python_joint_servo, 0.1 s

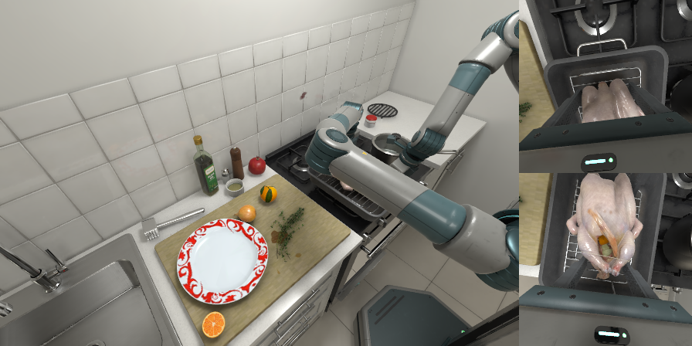R joints 137 -4 -126 126 -87 42 -66, 460 47 97, 32 3 -95, 10 -99 0, 86. L joints 105 22 -106 91 -77 79 -109, 641 84 89, 1 0 -100, 9 -100 0, 110. Torso joints 697. Base. Camera 138 791 788, 64 -38 -67, -55 -83 -4
right.servo_j([2.389, -0.070, -2.204, 2.203, -1.514, 0.739, -1.145])
right.gripper.move(0.086)
left.servo_j([1.840, 0.391, -1.851, 1.596, -1.340, 1.386, -1.896])
left.gripper.move(0.110)
torso.move(0.697)
base.move(0.000, 0.000, 0.000)

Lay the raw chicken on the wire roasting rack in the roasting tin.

right.servo_j([2.395, -0.074, -2.209, 2.201, -1.541, 0.740, -1.124])
right.gripper.move(0.046)
left.servo_j([1.843, 0.388, -1.848, 1.601, -1.323, 1.395, -1.886])
left.gripper.move(0.101)
